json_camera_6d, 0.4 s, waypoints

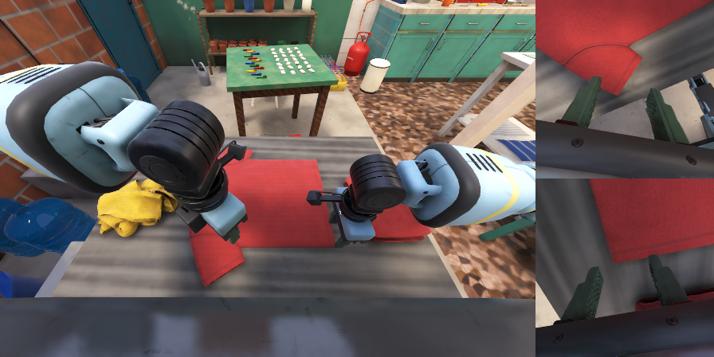R 176 136 456, 0 62 78, -1 -78 62, 53. L -88 94 349, 0 61 79, 76 51 -40, 53. Base. Head 0 52. Camera 505, 0 -61 -79
{"right": {"position": [0.176, 0.136, 0.456], "rotation": [-1.000, 0.006, -0.009, -0.010, -0.783, 0.622], "gripper": 0.053}, "left": {"position": [-0.088, 0.094, 0.349], "rotation": [0.648, -0.603, 0.465, 0.762, 0.514, -0.395], "gripper": 0.053}, "base": [0.000, 0.000, 0.000], "head": [0.001, 0.909]}

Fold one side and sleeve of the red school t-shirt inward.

{"right": {"position": [0.176, 0.151, 0.476], "rotation": [-1.000, 0.005, -0.008, -0.009, -0.784, 0.620], "gripper": 0.040}, "left": {"position": [-0.114, 0.179, 0.419], "rotation": [0.821, -0.450, 0.352, 0.571, 0.652, -0.498], "gripper": 0.040}, "base": [0.000, 0.000, 0.000], "head": [0.000, 0.909]}
